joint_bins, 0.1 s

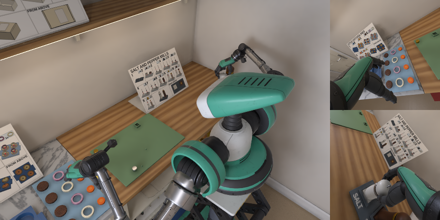R joints 75 86 -62 59 119 -82 -69, 432 -611 152, -1 0 -100, 77 64 0, 45, tips 15 15 124, 24 74 125, 6 76 125, -10 43 56, -22 42 51. L joints -4 55 56 126 64 -108 16, 342 480 239, 0 0 -100, -96 -26 0, 96, tips 15 12 123, 21 -106 124, 4 -106 125, -13 -107 122, -28 -104 102. Torso joints 263. Base. Camera -231 654 1037, 52 -55 -65, -73 -69 0

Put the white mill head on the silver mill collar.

128 128 128 128 128 128 128 84 127 116 130 129 133 129 127 134 130 128 128 128 128 128 128 128 128 128 128 128 128 128 255 128 128 128 128 128 128 128 128 128 128 128 128 128 128 128 128 128 128 128
